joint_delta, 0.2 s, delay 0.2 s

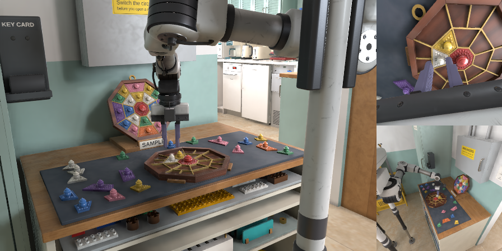R joints -90 102 107 110 84 70 -1, 609 286 75, -1 0 -100, -28 -96 0, 25. Torso joints 653. Base. Camera -309 513 365, 93 -29 -24, -30 -95 -3

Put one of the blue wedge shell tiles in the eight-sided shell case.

R628480490374476529529500
